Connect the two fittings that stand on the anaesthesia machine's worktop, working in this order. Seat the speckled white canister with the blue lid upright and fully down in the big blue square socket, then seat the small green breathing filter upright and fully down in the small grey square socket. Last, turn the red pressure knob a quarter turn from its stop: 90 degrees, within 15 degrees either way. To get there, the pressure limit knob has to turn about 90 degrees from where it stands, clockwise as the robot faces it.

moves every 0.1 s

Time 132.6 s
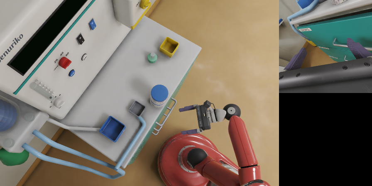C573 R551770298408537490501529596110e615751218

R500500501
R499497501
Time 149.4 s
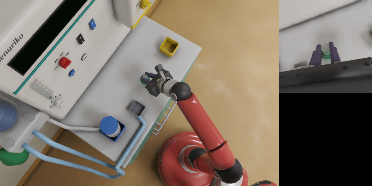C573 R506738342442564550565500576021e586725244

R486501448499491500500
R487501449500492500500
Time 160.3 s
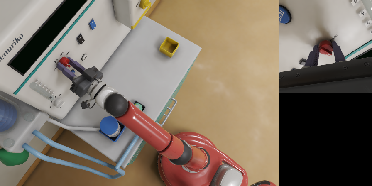C573 R437673334423487562456441432035e542733261

hold
hold
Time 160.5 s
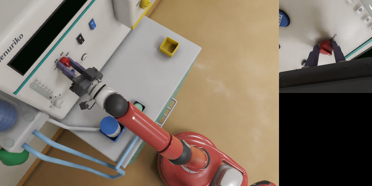C573 R437673334423488562457437435035e541734261

R502499501500501500500
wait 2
R502499501500501500528
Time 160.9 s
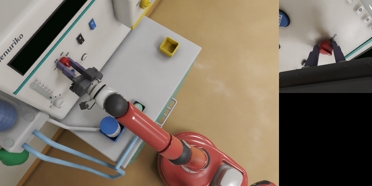C573 R437673334423487563457437435035e541734261

hold
hold
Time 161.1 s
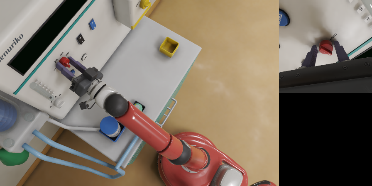C573 R438672334423487563457437435053e541734261

hold
R503499499
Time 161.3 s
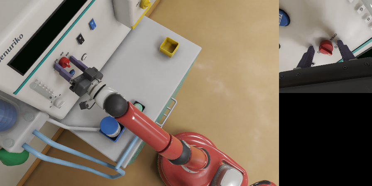C573 R438673334423488563457437435063e541734261

R512500492
R522501484e527487476
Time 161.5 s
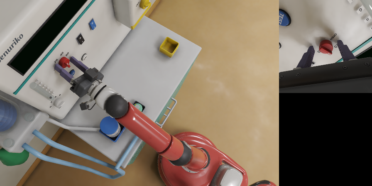C573 R439673333424488563457437435063e543732259

R530495478e533487476
R531490477e533489483
